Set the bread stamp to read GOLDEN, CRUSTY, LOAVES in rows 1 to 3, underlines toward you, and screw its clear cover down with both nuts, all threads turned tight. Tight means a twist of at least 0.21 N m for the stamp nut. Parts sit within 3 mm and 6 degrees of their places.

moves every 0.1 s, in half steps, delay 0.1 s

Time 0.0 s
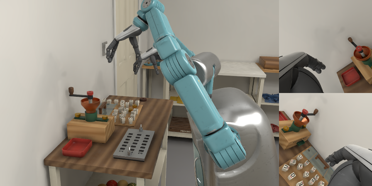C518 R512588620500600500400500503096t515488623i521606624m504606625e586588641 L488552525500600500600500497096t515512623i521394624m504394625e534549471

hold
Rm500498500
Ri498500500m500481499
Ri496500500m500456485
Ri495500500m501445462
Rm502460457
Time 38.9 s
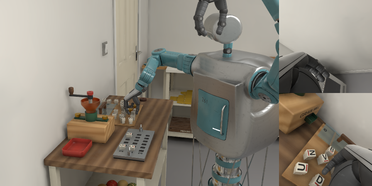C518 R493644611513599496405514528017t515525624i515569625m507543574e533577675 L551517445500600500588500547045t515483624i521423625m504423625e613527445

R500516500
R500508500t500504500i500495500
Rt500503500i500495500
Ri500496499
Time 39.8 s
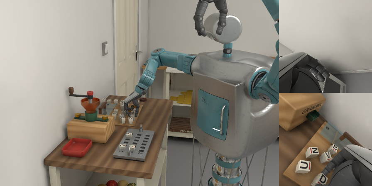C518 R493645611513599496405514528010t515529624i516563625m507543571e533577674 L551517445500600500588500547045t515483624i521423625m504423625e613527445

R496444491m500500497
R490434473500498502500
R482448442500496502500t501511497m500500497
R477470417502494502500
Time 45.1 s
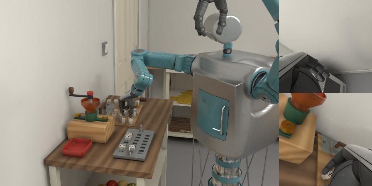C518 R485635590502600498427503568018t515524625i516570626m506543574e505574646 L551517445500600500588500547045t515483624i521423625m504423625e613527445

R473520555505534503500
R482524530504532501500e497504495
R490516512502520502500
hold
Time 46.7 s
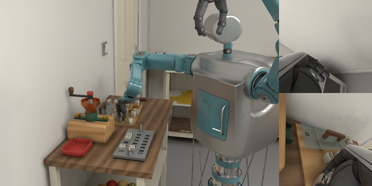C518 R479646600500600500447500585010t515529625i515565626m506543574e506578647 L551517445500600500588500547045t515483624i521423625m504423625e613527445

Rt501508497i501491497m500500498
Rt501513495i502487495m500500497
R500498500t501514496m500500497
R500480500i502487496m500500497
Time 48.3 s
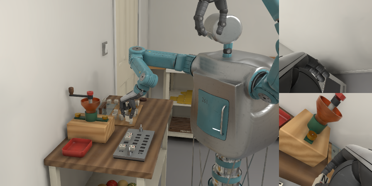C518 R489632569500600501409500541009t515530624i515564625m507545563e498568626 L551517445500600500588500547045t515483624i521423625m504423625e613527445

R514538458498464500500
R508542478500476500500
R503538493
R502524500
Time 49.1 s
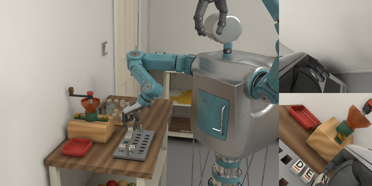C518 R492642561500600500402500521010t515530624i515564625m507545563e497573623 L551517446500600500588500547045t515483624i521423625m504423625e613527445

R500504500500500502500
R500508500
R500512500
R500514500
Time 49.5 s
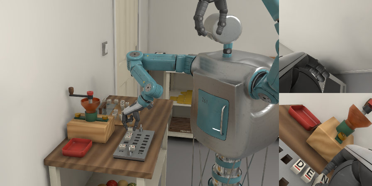C518 R492644561500600500402500521010t515530624i515564625m507545563e497574623 L551517445500600500588500547045t515483624i521423625m504423625e613527445

R500510500
hold
hold
R500508500
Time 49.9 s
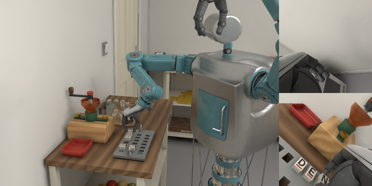C518 R492645561500600500402500521010t515530624i515564625m507545563e497575622 L551517445500600500588500547045t515483624i521423625m504423625e613527445

R500516500
R500516500
R500508500t501510498i501490498
Rt500503499i500497499
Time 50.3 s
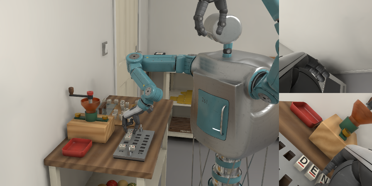C518 R492647561500600500402499521010t515530624i515564625m507545562e497576622 L551517445500600500588500547045t515483624i521423625m504423625e613527445

Rt500499500i500501500
Rt500499500
Rt500498500i500501500
Rt500498500i500502500
R498498500t500497500i500503500
R498492500m500500501
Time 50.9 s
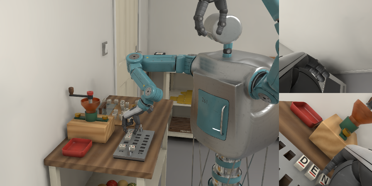C518 R492647561500600500402500521016t515526624i515568625m507545563e497576622 L551517445500600500588500547045t515483624i521423625m504423625e613527445

R500484500m500499505e500486502
R500474500500498500500t500499500m500498507e501480504
R500468502500492500500m500499507e503478514
R499468504500480500500m500500505e506478529
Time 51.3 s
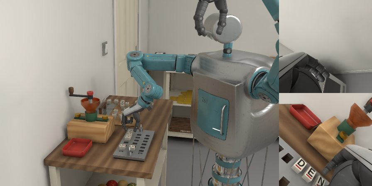C518 R492642562499600500401500517016t515525624i515569625m507543570e497573623 L551517445500600500588500547045t515483624i521423625m504423625e613527445

R495472507500468500500m500501504
R491474514500462500500m500500502
R488476521500460500500m500500502
R487480527500460500500
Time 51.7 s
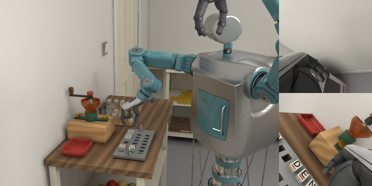C518 R490637564500600500400500493016t515525624i515569625m507543573e500569635 L551517445500600500588500547045t515483624i521423625m504423625e613527445

R487484533500462500500
R485488538498462500500
R485490538498462500500
R488492539500462500500
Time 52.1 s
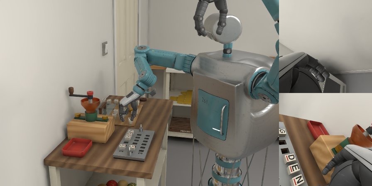C518 R487634572500600499406499466016t515525624i515569625m507543574e509570653 L551517445500600500588500547045t515483624i521423625m504423625e613527445

R490492539500462500500
R492494540500460500500
R492496540500460500500
R492498542500462500500
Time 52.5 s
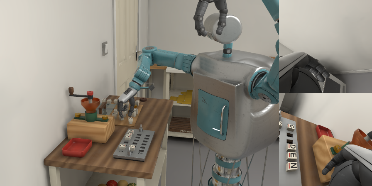C518 R485633581500600499422499438016t515525624i515569625m507543574e521573666 L551517445500600500588500547045t515483624i521423625m504423625e613527445

R492500542500462500500
R494500542500460502500
R496498542502460502500
R498498541502460500500
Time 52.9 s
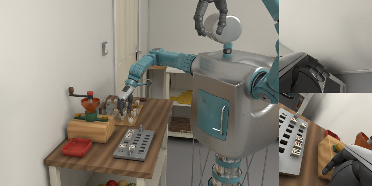C518 R484633590500600500442500419016t515525624i515569625m507543574e531576673 L551517445500600500588500547045t515483624i521423625m504423625e613527445

R498500541500460500500
R500502541500462500500
R503502542500462500500
R505502542502460500500
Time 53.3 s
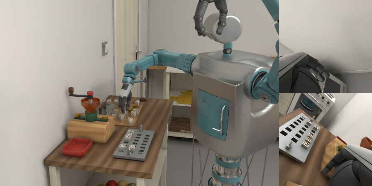C518 R485633599500600499467499406016t515525624i515569625m507543574e536578676 L551517445500600500588500547045t515483624i521423625m504423625e613527445

R505502542502460502500
R504502540500460500500e508510500
R506502540500460500500
R507502542500460500500
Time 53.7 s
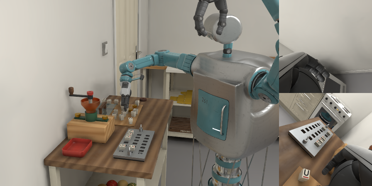C518 R486633608500600499495499400016t515525624i515569625m507543574e538579677 L551517445500600500588500547045t515483624i521423625m504423625e613527445

R509504541502462500500
R510504541502462500500
R512504540502460502500
R512504538500460500500
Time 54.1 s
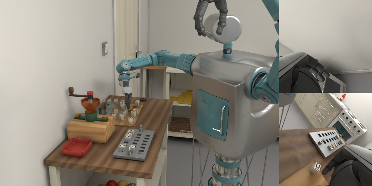C518 R488634616500600500524500403016t515525624i515569625m507543574e538579677 L551517445500600500588500547045t515483624i521423625m504423625e613527446

R512504538500462500500
R514504538502462500500
R516504538502462500500
R518506535502460500500
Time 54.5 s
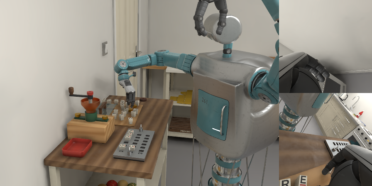C518 R491635624500600500550500413016t515525624i515569625m507543574e537578677 L551517445500600500588500547045t515483624i521423625m504423625e613527446

R517506533500460500500
R517506531500462500500
R516506527500462500500
R515508523502462500500
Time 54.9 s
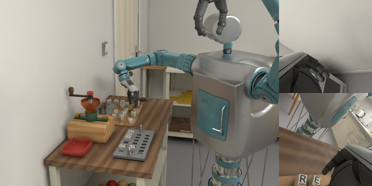C518 R495636631500600499572499431016t515525624i515569625m507543574e536578676 L551517445500600500588500547045t515483624i521423625m504423625e613527446

R514508520502462500500
R511508516500462500500
R509508512500460500500
R506510509502462500500
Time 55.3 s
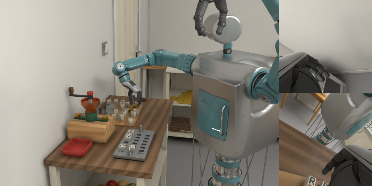C518 R497637634500600499587500451016t515525624i515569625m507543574e534577675 L551517445500600500588500547045t515483624i521423625m504423625e613527446

R505510503502464500500
R502506502500478500500
R502502500500492500500
R500500500
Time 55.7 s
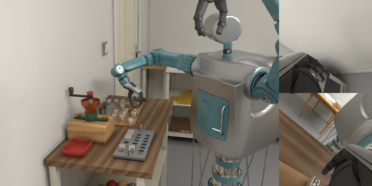C518 R498639634500600500594500466016t515525624i515569625m507543574e531577673 L551517445500600500588500547045t515483624i521423625m504423625e613527446

hold
hold
R500512500
R500526500
R500530500
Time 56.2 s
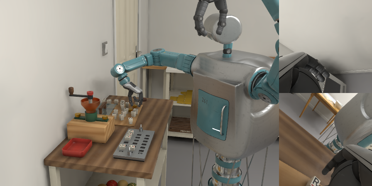C518 R498640634500600500594500466016t515525624i515569625m507543574e531577673 L551517445500600500588500547045t515483624i521423625m504423625e613527446

R500526500t501503500i500497500
R500520500t500505500i500495500
R500512500i500495500
Rt500504500i500494500
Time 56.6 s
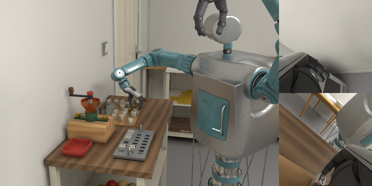C518 R498645634500600500594500466012t515528624i515566626m507543574e530577672 L551517445500600500588500547045t515483624i521423625m504423625e613527446

Rt500502499i500497499
Rt501506498i501493498m500500499
Rt501512497i502489496m500500497
Rt501513496i502488496
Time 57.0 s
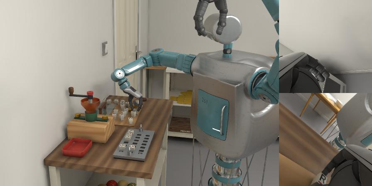C518 R498646634500600500594500466010t515529624i515564625m507543572e530577672 L551517445500600500588500547045t515483624i521423625m504423625e613527446

R500490500m500500497
R500470500i502488497m500500497
R497452496500506500500m500500497
R491446494500516500500t501512497m500500497
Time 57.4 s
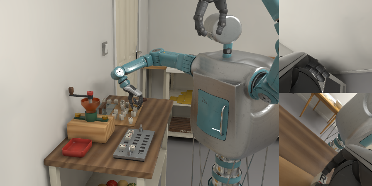C518 R497640634500600500594500465009t515530624i516564625m507543569e531577673 L551517445500600500588500547045t515483624i521423625m504423625e613527446

R483454485500526500500
R472468473500534500500m500500497
R468478464500538500500
R469484459500540500500
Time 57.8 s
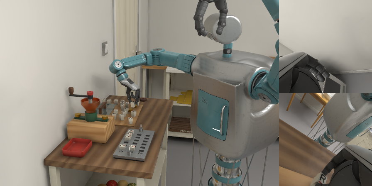C518 R492633629500600500583500444009t515530624i516563625m507543565e530576673 L551517445500600500588500547045t515483624i521423625m504423625e613527446

R473488457500540500500m500501498
R474490454498540500500
R478492452498540500500
R484492450500540500500
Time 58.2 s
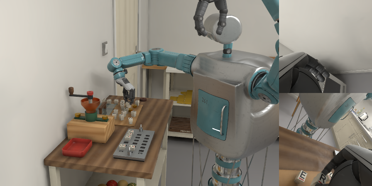C518 R486630618500600500560500420010t515530624i516563625m507544563e528575671 L551517445500600500588500547045t515483624i521423625m504423625e613527446

R485492448500538500500
R489492447498538500500
R491494449498540500500
R495494448500540500500
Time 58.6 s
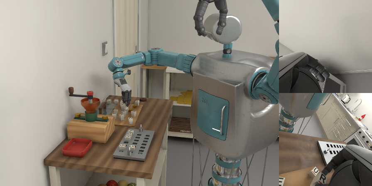C518 R484629607500600500535500406010t515530624i516563625m507544563e527575671 L551517445500600500588500547045t515483624i521423625m504423625e613527446

R497494447500540500500
R499496447498538500500
R501496447498540500500
R503496446500540500500
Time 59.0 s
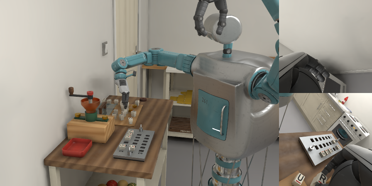C518 R484628595500600500507500400010t515530624i516563625m507544563e527575671 L551517445500600500588500547045t515483624i521423625m504423625e613527446

R506496448500540500500
R507496447498540500500
R507496447498540500500
R509498447500538500500
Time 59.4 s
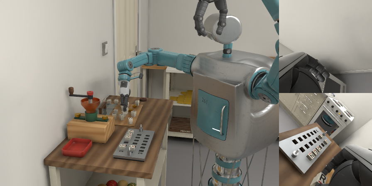C518 R485627586500600500482500402010t515530624i516563625m507544563e526574670 L551517445500600500588500547045t515483624i521423625m504423625e613527446

R509498447500540500500e476488483
R509498447498540500500t502512497m500501499e471482477
R512498449498540500500
R512500449500540500500
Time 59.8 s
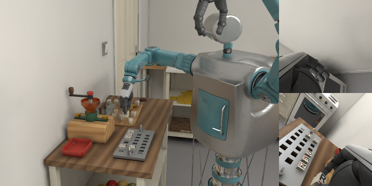C518 R487627574499600500455500411010t515530624i516563625m507545563e520571665 L551517445500600500588500547045t515483624i521423625m504423625e613527445

R512500449500540498500
R513500446498540498500
R514500448498542500500
R512500449500542500500
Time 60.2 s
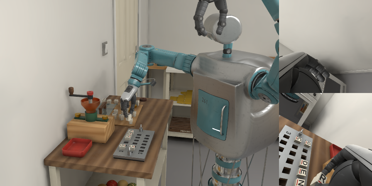C518 R490627562500600500429500430010t516530624i516563625m507545562e510568654 L551517445500600500588500547045t515483624i521423625m504423625e613527446

R512500449500540500500
R514504448500540500500
R514504448500540500500
R514504448500540500500e465488401
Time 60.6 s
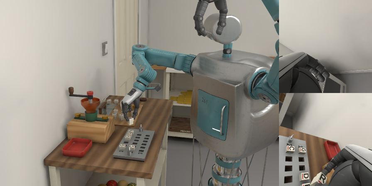C518 R493627552500600500413500450010t516530624i516563625m507545562e501566636 L551517445500600500588500547045t515483624i521423625m504423625e613527446

R512506449500540500500e471492402
R512508449500540500500e479498398
R510512449500540500500e486502401
R508514449500540500500e492506404
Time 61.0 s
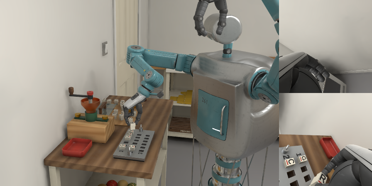C518 R495629542500600501403500477010t516530624i516563625m507545562e496565615 L551517445500600500588500547045t515483624i521423625m504423625e613527446

R506518452498538500500e498514411
R505526456498538500500e503520416
R501532467500540500500
R500534480500540500500
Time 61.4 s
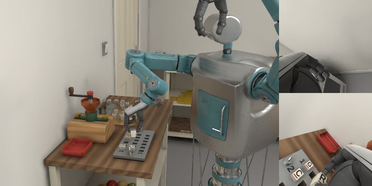C518 R496635532500600500401500510010t516530624i516563625m507545562e496569597 L551517445500600500588500547045t515483624i521423625m504423625e613527446

R498536490500530500500
R499540496500516500500
R500532500500506500500
R500516500
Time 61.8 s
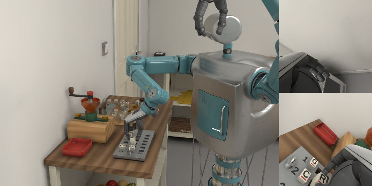C518 R496642531500600500402500521010t516530624i516563625m507545562e497575592 L551517445500600500588500547045t515483624i521423625m504423625e613527446

hold
hold
hold
R500502500500500502500
R502504500
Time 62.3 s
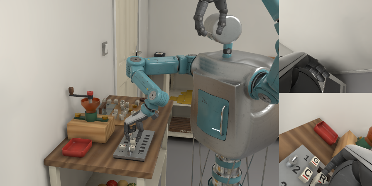C518 R496642531499600500402499521010t516530624i516563625m507545562e497575592 L551517445500600500588500547045t515483624i521423625m504423625e613527446

R502510500500500502500
R502514502
R500512502
hold
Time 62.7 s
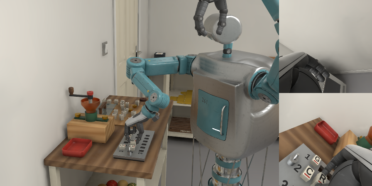C518 R496645531499600500402499521010t516530624i516563625m507545562e498577591 L551517445500600500588500547045t515483624i521423625m504423625e613527446

hold
hold
R500508500
R500514500
R500514500
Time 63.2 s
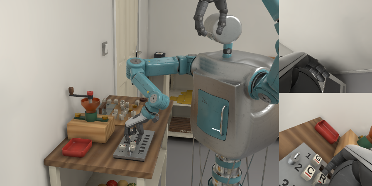C518 R496646531499600500402499521010t516530624i516563625m507545562e498578591 L551517445500600500588500547045t515483624i521423625m504423625e613527446

R500508498t501509498i501490497
R500504498500502500500t500503499i500497499
Rt500499500i500501500
Rt500499500i500501500
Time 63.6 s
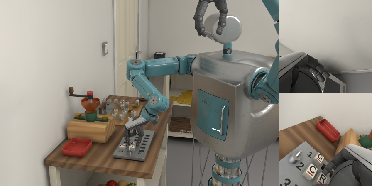C518 R496647531499600500402498522012t515528624i515565626m507545562e498578591 L551517445500600500588500547045t515483624i521423625m504423625e613527446

Rt500498500i500502500
R500500502t500498500i500502500
R500498502t500497500i500503500
R500492500i500503500m500499503
R500484500500498500500m500499506e500484500
